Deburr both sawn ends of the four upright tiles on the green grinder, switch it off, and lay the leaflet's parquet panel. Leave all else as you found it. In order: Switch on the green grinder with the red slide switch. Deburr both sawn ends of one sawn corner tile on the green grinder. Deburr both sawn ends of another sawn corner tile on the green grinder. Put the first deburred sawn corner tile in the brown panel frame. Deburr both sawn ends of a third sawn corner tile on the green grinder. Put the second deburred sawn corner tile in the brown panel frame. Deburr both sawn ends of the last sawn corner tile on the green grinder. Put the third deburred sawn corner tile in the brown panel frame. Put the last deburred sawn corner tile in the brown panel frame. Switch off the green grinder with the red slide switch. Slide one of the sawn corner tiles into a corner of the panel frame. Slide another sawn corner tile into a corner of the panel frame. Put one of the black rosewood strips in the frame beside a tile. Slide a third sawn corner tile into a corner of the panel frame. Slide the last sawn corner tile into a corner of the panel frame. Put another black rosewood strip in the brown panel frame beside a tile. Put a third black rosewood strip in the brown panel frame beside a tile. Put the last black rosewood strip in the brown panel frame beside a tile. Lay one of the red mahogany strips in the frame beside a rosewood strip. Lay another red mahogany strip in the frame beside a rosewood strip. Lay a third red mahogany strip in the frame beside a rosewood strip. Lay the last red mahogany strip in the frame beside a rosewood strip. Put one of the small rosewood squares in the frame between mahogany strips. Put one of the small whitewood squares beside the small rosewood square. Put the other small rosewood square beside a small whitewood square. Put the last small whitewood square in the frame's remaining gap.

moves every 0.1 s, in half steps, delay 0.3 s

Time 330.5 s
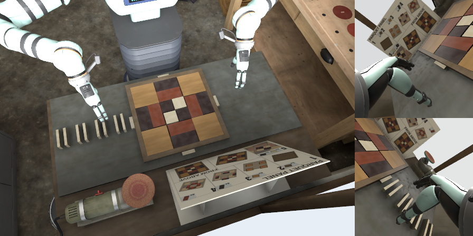C565 R437683344500600500546500411081t513490603i520590604m506589606e358640397 L564683382500600500487500599081t513511603i520411604m505411605e602628469

hold
hold
hold
L496498501
hold
hold
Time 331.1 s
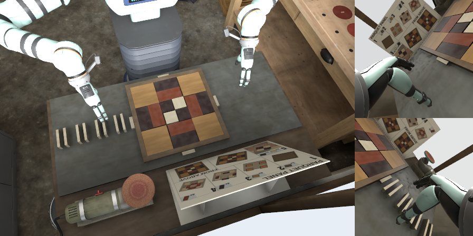C565 R436683344500600500546500411081t513490603i520590604m506589606e358640397 L566683383500600500488500599081t513511603i520411604m505411605e602628470

hold
hold
hold
hold
hold
